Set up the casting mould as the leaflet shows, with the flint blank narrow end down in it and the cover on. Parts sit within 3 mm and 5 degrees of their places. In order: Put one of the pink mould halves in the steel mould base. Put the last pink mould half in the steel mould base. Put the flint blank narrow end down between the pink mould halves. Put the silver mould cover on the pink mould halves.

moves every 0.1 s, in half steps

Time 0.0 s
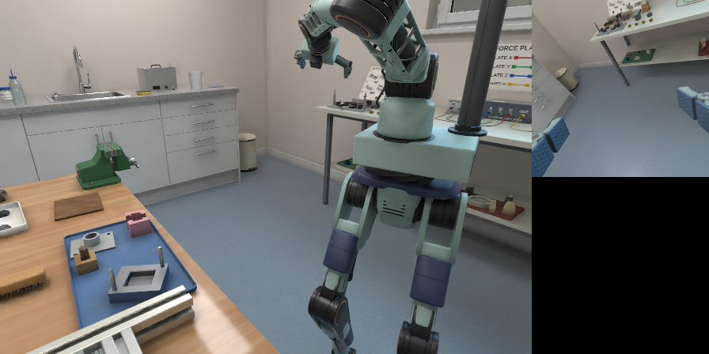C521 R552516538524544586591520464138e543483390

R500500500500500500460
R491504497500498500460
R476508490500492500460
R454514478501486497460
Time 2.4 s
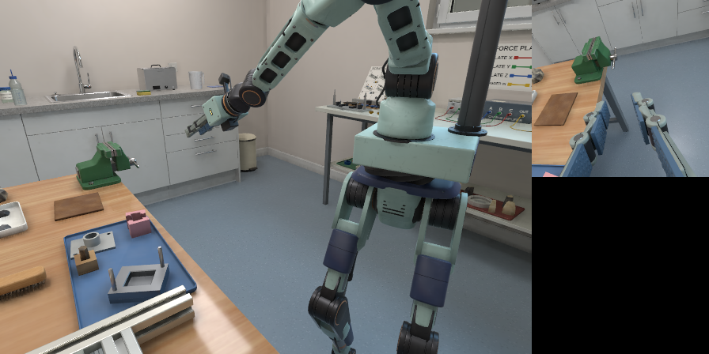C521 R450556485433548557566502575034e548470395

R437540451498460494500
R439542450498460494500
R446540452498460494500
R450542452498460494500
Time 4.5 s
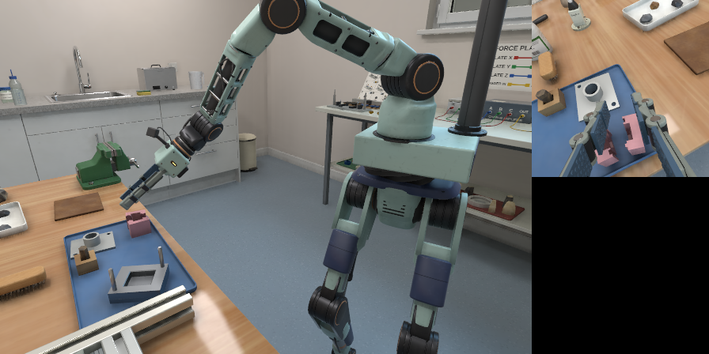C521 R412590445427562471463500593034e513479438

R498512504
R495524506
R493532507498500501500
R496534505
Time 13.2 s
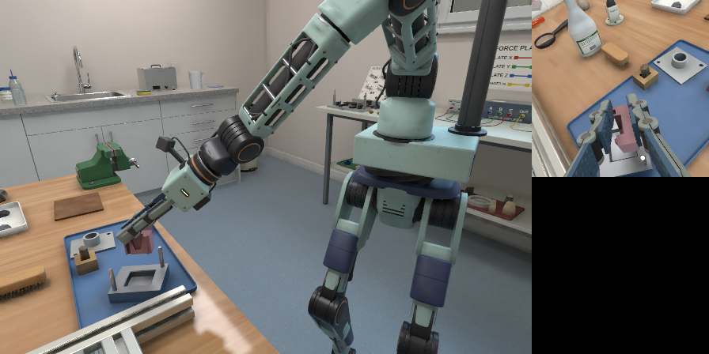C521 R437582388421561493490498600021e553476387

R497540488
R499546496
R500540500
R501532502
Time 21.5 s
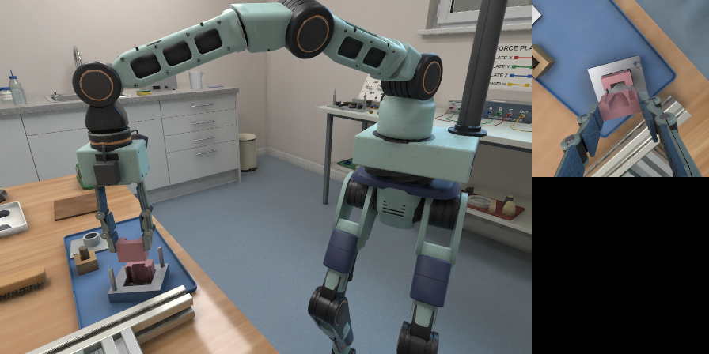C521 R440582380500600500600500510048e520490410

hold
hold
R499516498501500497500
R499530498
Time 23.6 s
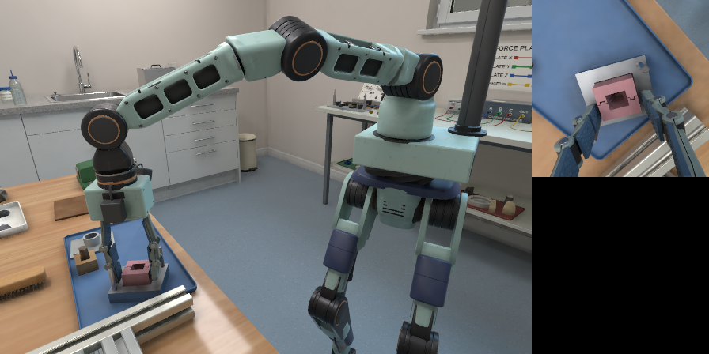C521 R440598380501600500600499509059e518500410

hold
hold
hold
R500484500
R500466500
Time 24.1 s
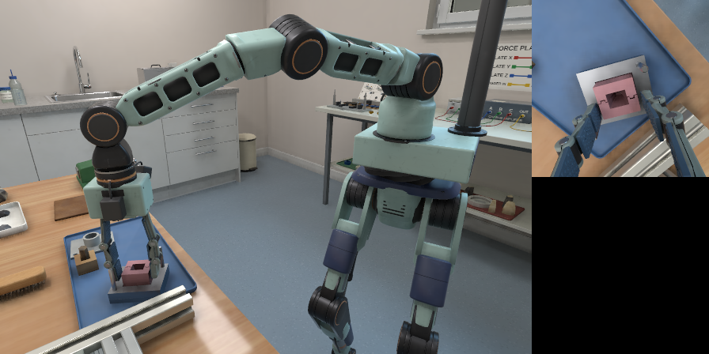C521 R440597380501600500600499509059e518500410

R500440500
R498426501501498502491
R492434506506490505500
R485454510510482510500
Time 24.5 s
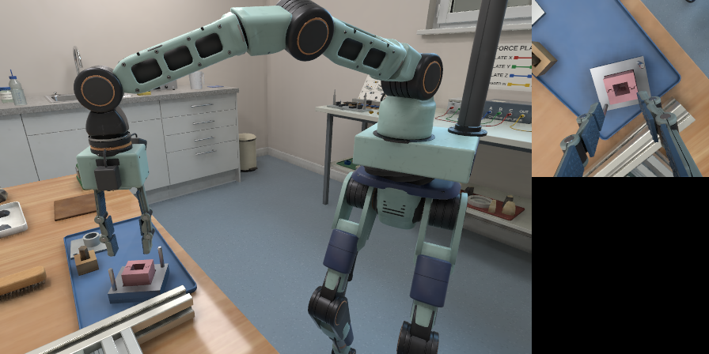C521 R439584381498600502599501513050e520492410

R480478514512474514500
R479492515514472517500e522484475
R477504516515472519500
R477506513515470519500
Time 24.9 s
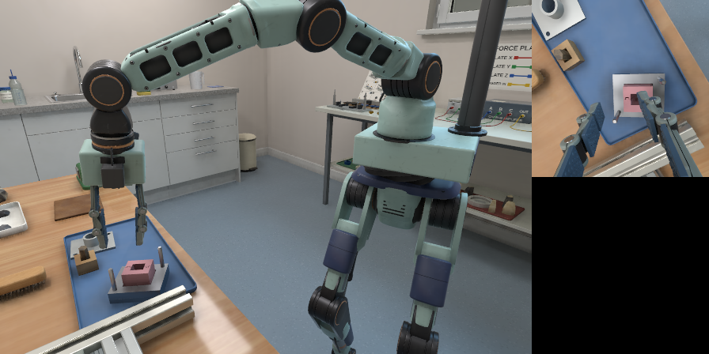C521 R434582384484598510593512535050e524488406

R476506514515470519500
R476506514515472519500
R479508515514472517500
R477508516512470518500
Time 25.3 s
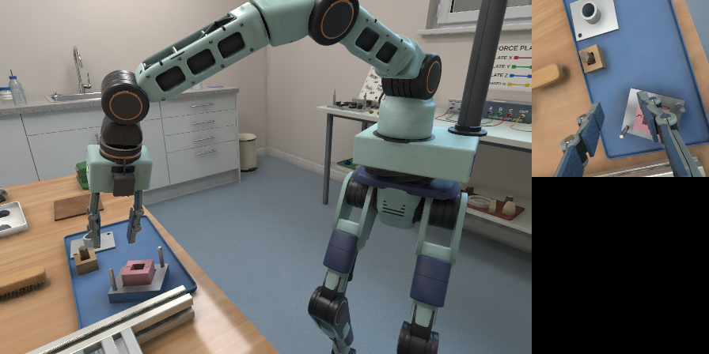C521 R430583387470594515583517553050e528485403

R476508514514470520500
R477508513515472519500
R477508513515472519500
R477506516512472518500
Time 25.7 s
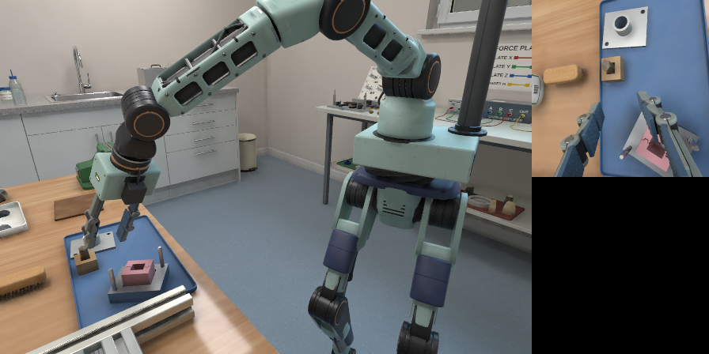C521 R424585391452586516564521574050e532483400

R477508516512470518500
R477508516515470519500
R477508513515472519500
R477506513512472518500
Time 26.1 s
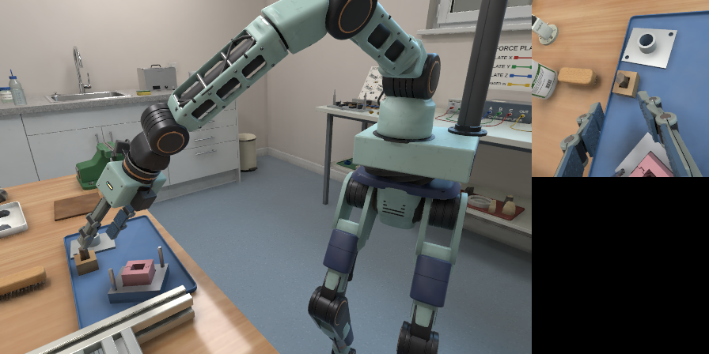C521 R419586393438577512543520588050e534483398

R477506513512472518500
R477508516514472517500
R477508513515472519500
R477508513515470519500
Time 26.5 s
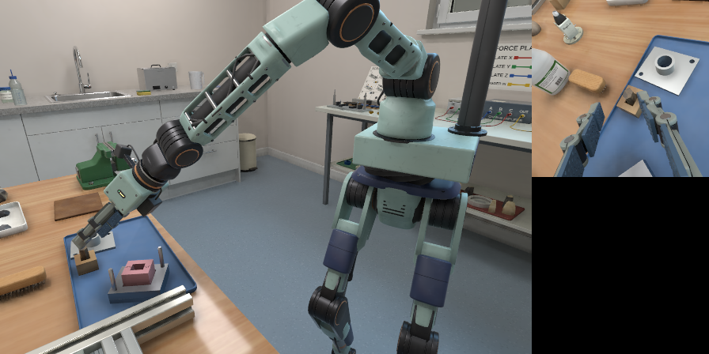C521 R414588397426567505520515597050e534486396

R479506512512470518500
R477506516512472518500
R479508515514472517500e493534493
R477508513515472519500e491538494
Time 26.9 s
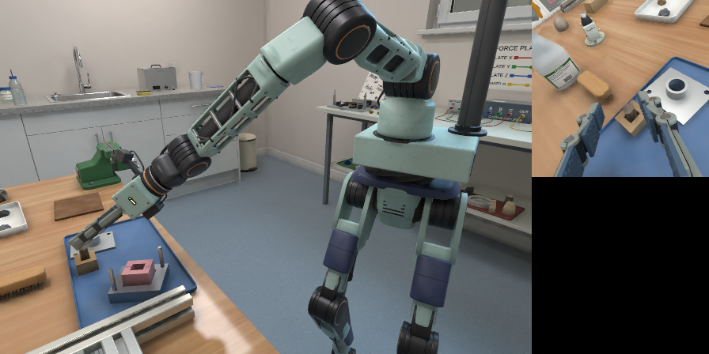C521 R409590399418557495497506600050e533492394

R482506512511476517500e492536496
R487506509508482512500e493530497
R493502505505490507500
hold
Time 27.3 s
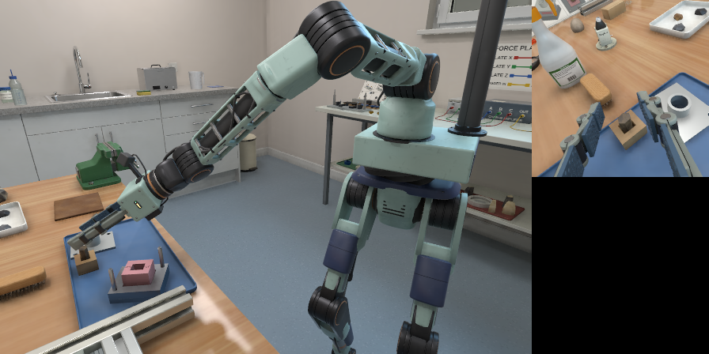C521 R406590401415552488486500599050e532498394

hold
hold
R497514499
R497526499
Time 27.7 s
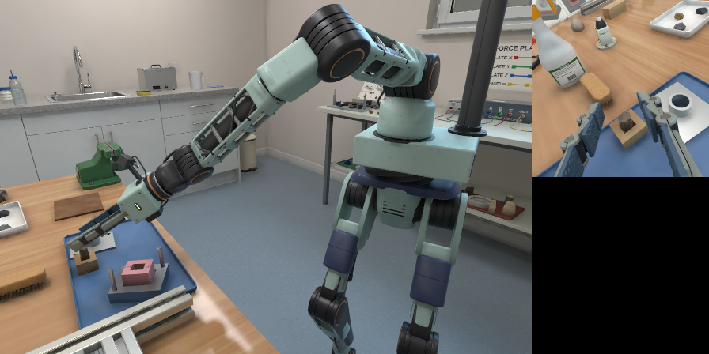C521 R406592401415552488486500599050e532499393

R500532500
R500528500
R500516500
hold
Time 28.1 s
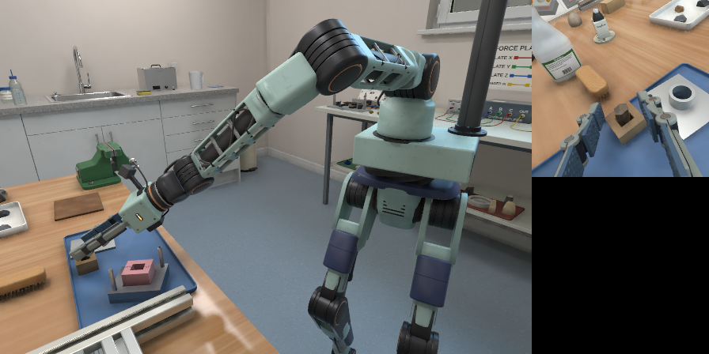C521 R406597401415551488486500599050e531504393

hold
hold
R500500500500498500460
R500500500500498500460
R500500500500500500460
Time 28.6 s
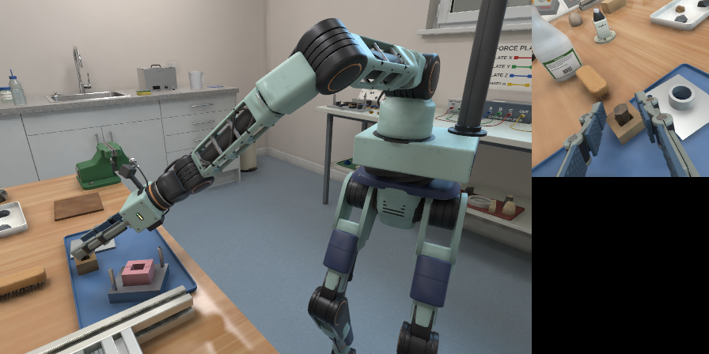C521 R406597401415551487485500599038e531504393

R502500499500500500461
hold
hold
hold
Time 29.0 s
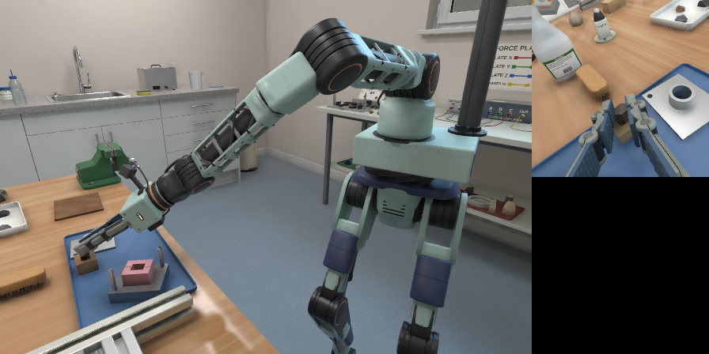C521 R406597401415551487485500599017e531504393

hold
hold
hold
R498484501
R500466500
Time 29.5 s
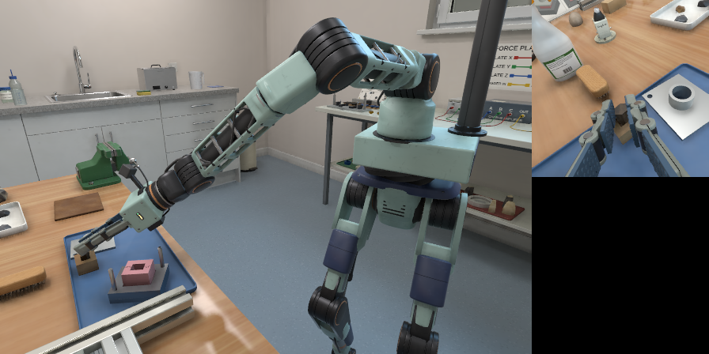C521 R406596401415551488485500599017e531503393

R503446498500496500500
R508438494500490500500
R515446487500478500500
R524466479500468500500
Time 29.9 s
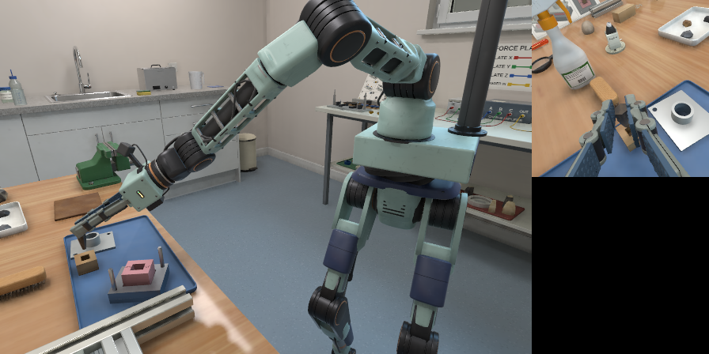C521 R408584400416551481477499597017e532491396

R529482475500464500500e483460536
R530490477500464500500e480470535
R530492477499462498500e481480532
R529494475499462498500e480490528
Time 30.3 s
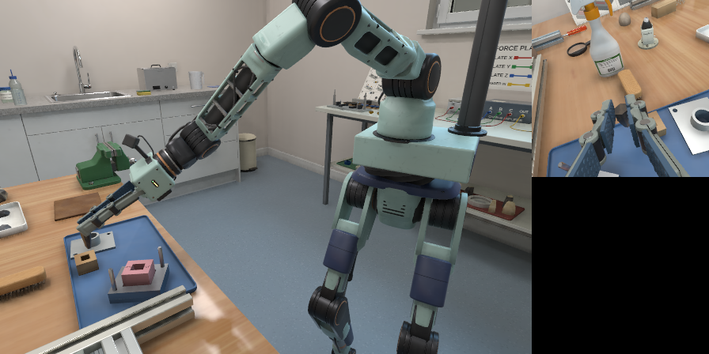C521 R414581394424551460453499588017e529485402

R530494477500462500500e480492528
R530492477500462500500
R530492477500462500500
R529494478500464500500
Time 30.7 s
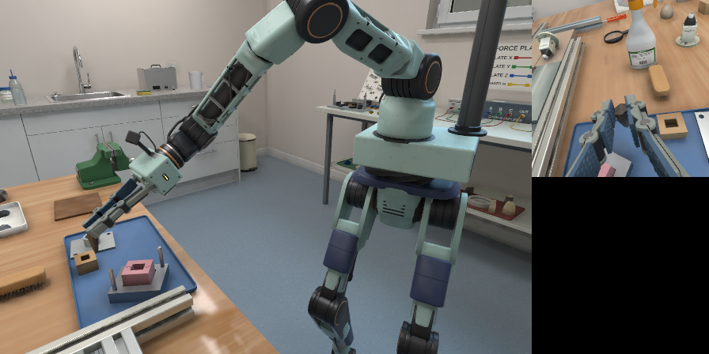C521 R421579390438551441431499572017e525484407

R530494477499462498500
R530492477499462498500
R530492477500462500500
R530494480500464500500
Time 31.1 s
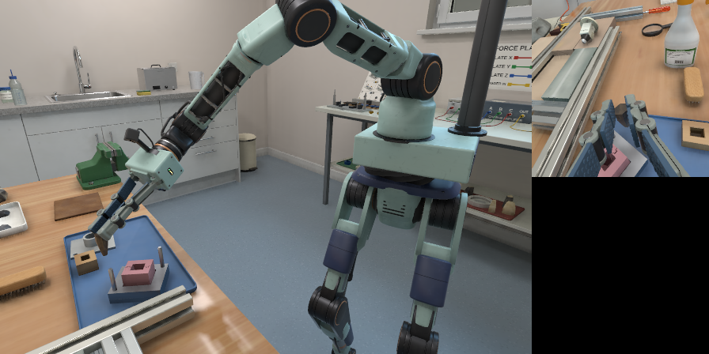C521 R428577384456551426414499550017e521485411

R525494483500470500500
R518496488500478500500
R512496492500488500500
R503498498
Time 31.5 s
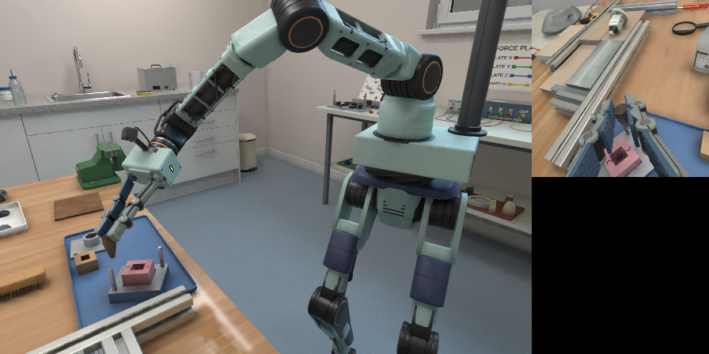C521 R432576382469552420406499535017e519487413

hold
hold
R511510505
R522520511
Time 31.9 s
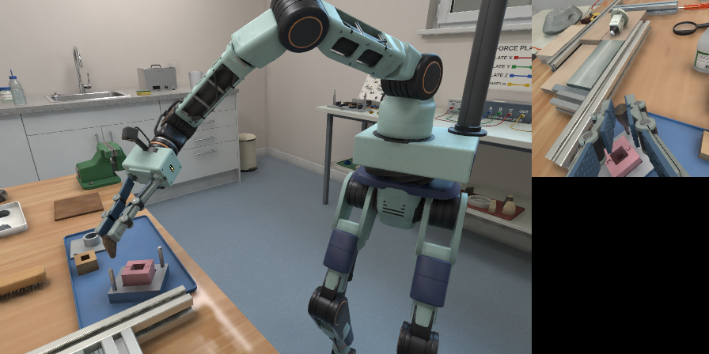C521 R433577382470552420406499535017e519487413

R530528516
R534532518
R530538516
R518542509
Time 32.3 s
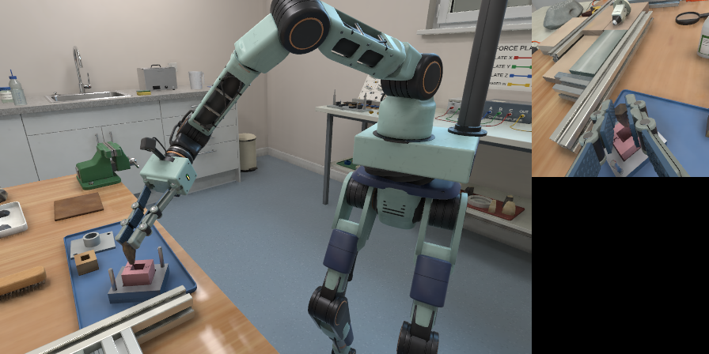C521 R439584386469551420406499535017e519488413

R509542506
R504536502
R501530502
R499524498
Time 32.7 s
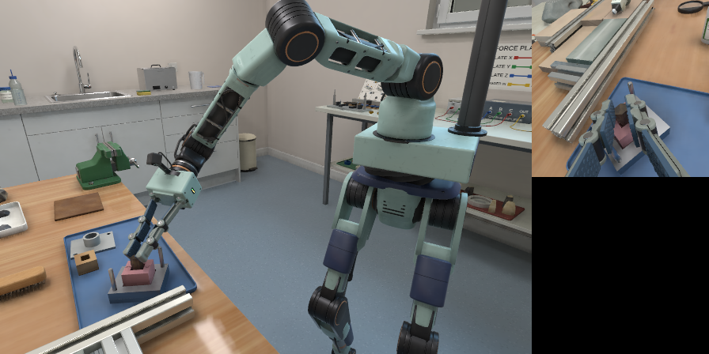C521 R440592386469551420406499535017e517494413

R499514498
R500504500
hold
hold
R500502500500500500514
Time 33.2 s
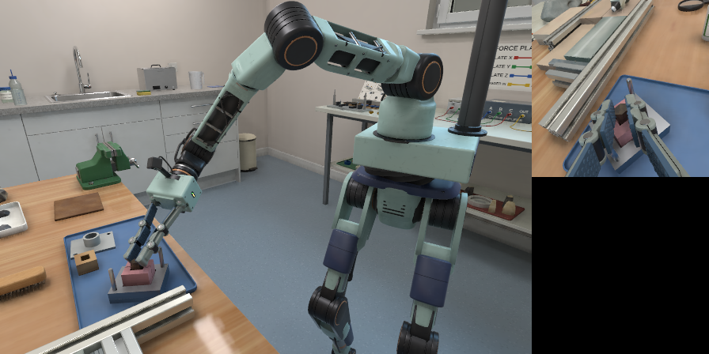C521 R440593386469551420406499535017e517495413

R500502500500500500512
hold
hold
R500498500
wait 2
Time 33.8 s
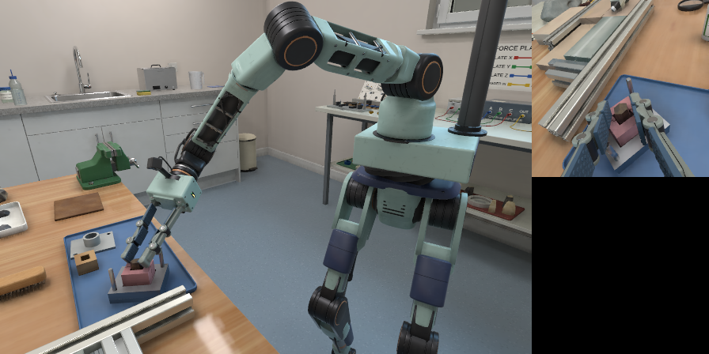C521 R440594386469551420406499535029e517495413

hold
R500486500
R497470502500500500540
R490452510500504500540
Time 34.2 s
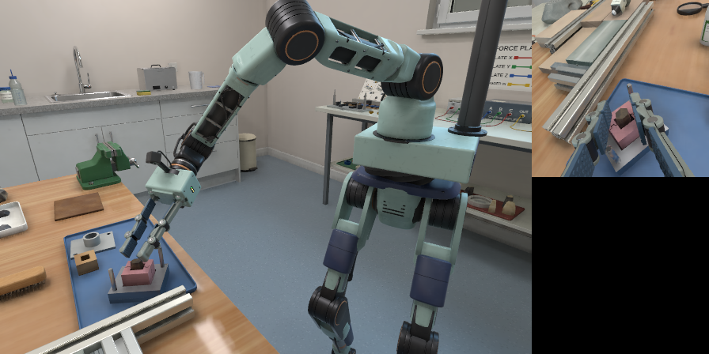C521 R440590387469551420406499535029e517493413

R476446519500510500540
R456470538500522500500
R438506555500530500500
R429524563499534498500
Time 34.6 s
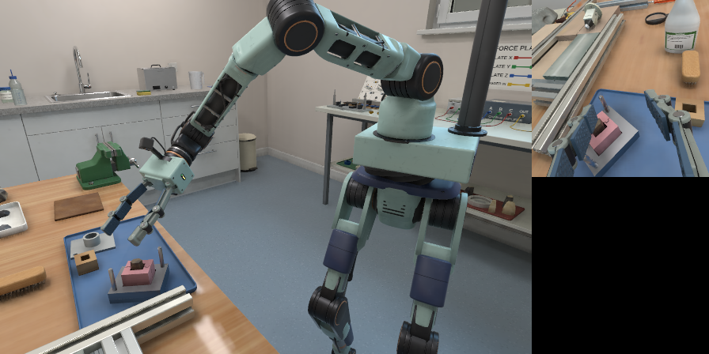C521 R429585396456551426414499551069e517489416

R428526564499534498500
R428524564500536500500
R427526567501536502500
R426526565501536502500
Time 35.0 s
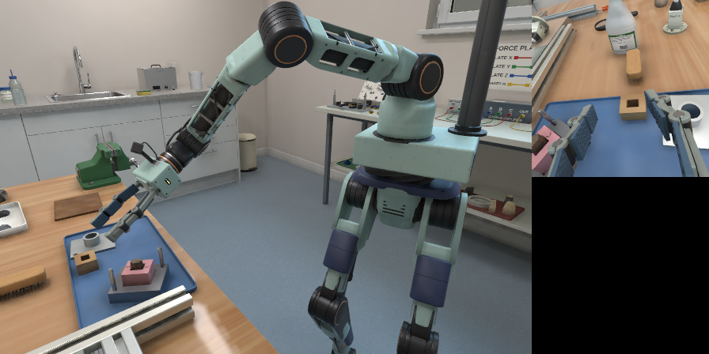C521 R414591410439551440430500571069e513494420

R428526564500536500500
R434522560500534500500
R442520554500530500500
R457516539501524502500
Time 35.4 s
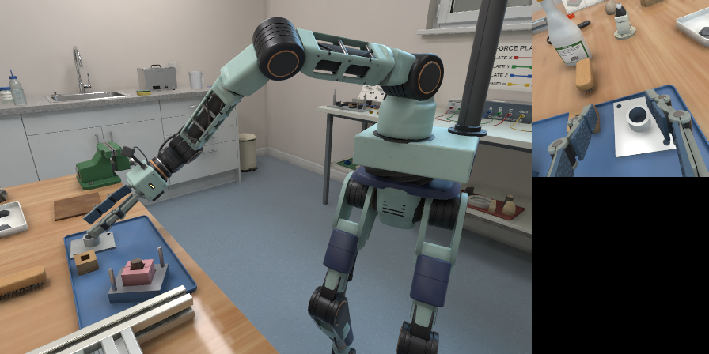C521 R400595422427552455447501585069e510500424

R473512524501516502500
R488504511
hold
R498500501
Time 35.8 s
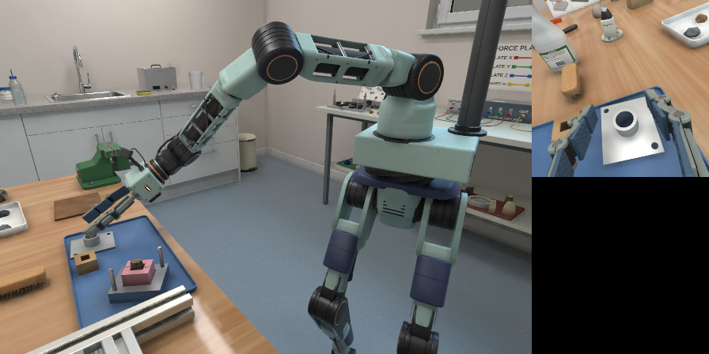C521 R398596424425551458451500587069e510502424

hold
R500502500
R503510501
R502520499500502500500
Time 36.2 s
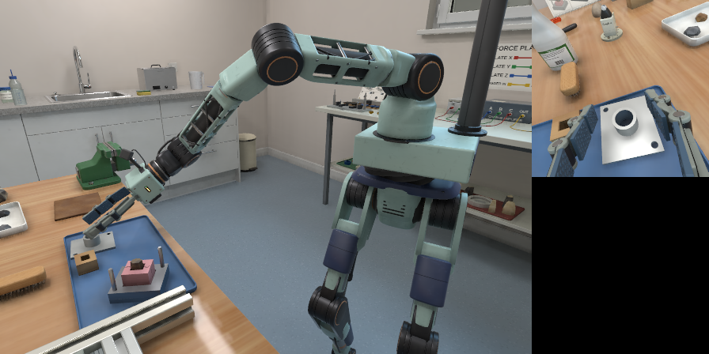C521 R398597424425551458451500587069e510503424

R500526500
R500528500
R501526502
R500520500
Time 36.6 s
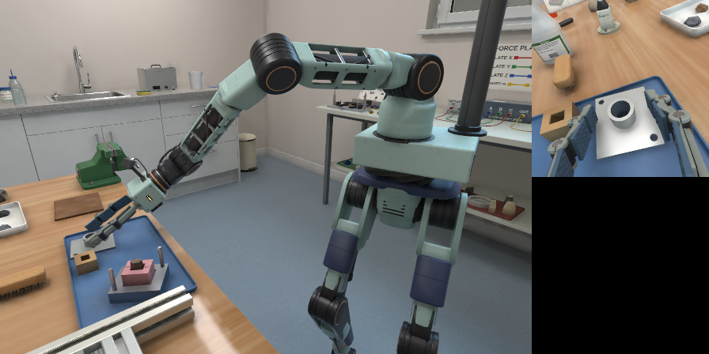C521 R398603424425551459452500588069e509507424

R500510500
R500506500
hold
R500500500
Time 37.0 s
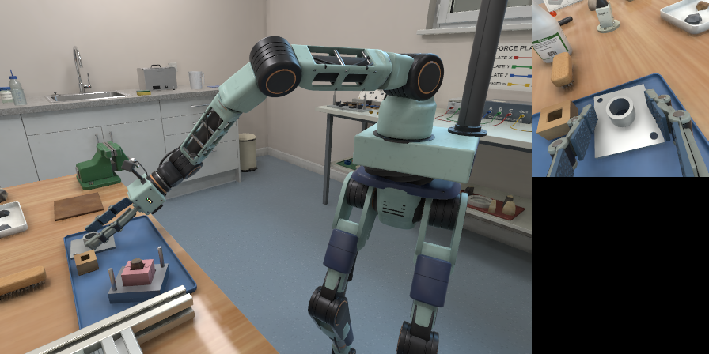C521 R398604424425551459452500588069e509509424

R500498500500500500460
R500498500500500500460
R500500500500500500460
R500502500500500500467
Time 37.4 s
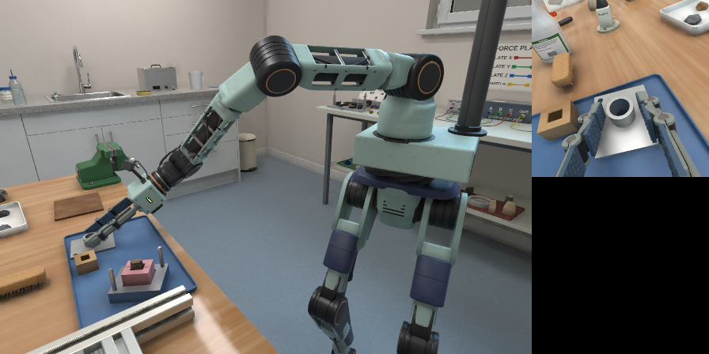C521 R398604424425551459452500588039e509508424

hold
hold
R500500500
hold
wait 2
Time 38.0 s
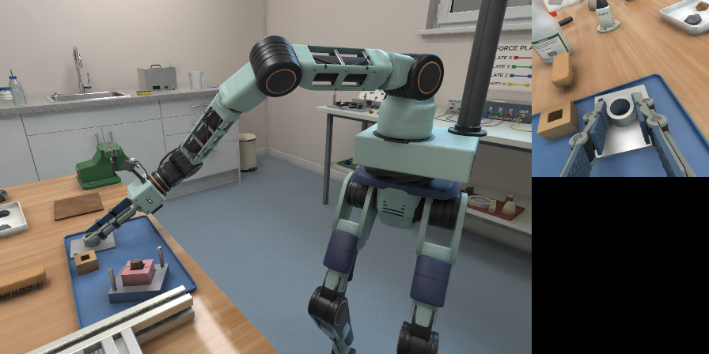C521 R398604424424551459452500588035e509509424

R500486500
R502468499
R508442490500502500500
R520430479500506500500
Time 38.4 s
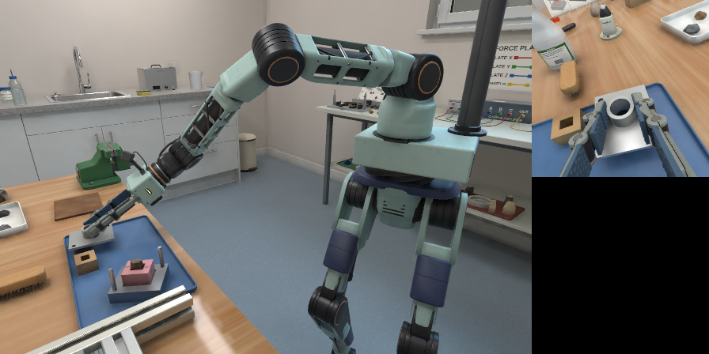C521 R399596423424551460453500588035e510503423

R545444459500512500500
R564466442500518500500
R573480430500520500500
R575484429500520500500
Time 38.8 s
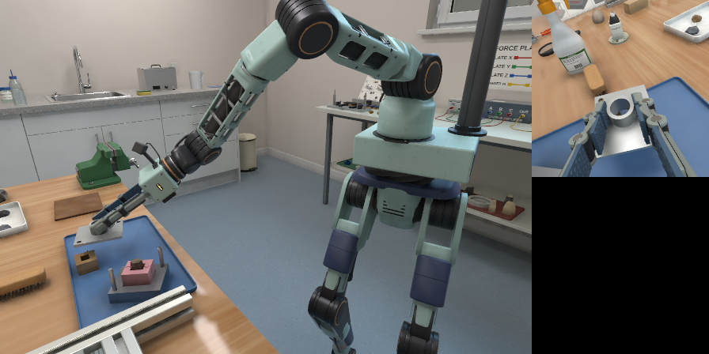C521 R413589410420551470465500594035e522490408

R576486431500520500500
R578486430500520500500
R576486431500520500500
R576486431500520500500
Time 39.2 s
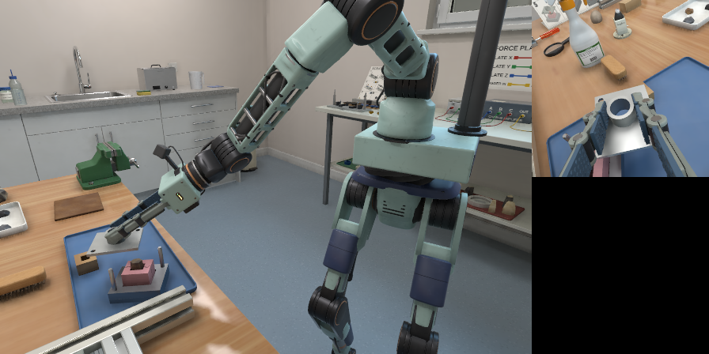C521 R429586396416552482479500598035e541485390

R569486438500518500500e599496439
R563488443500516500500e596500449
R548492457500514500500e576506462
R530494472e551512475
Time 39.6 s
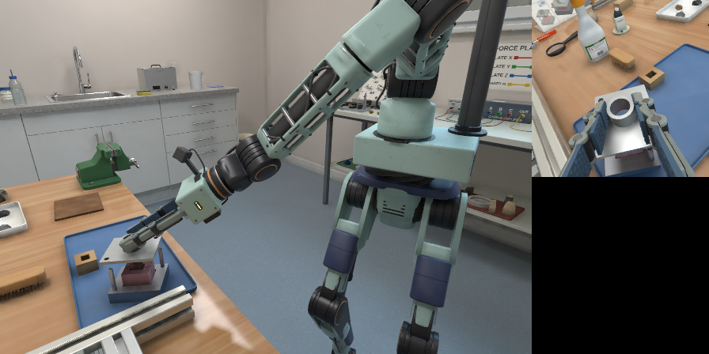C521 R441583385415552492490500599035e561485380

R513498487500504500500e524508489
hold
hold
hold
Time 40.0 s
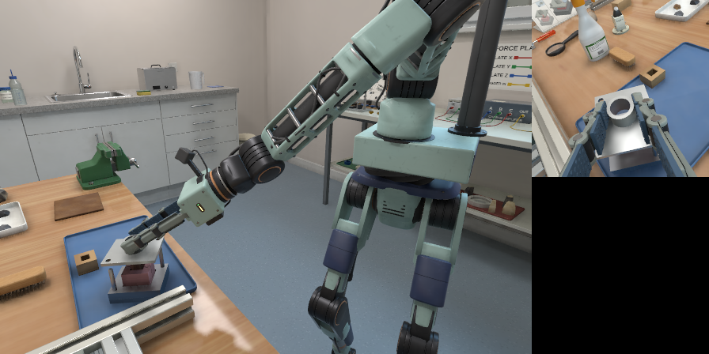C521 R442583384415552493491500600035e564486378

R502506499499498503500
R502514499
R502518499
R501516497
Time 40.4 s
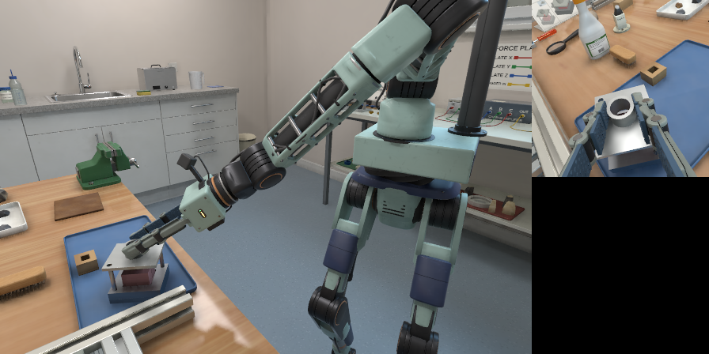C521 R442586384414551492490500600035e564488377

R500518500
R500520500
R500522500
R500520500
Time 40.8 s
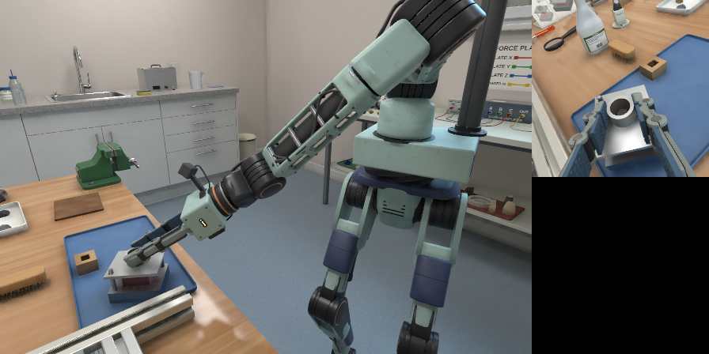C521 R442591384414551492490500600035e564493376

R500512500
hold
R500500500
hold
R500500500500500500514
R500500500500500500513
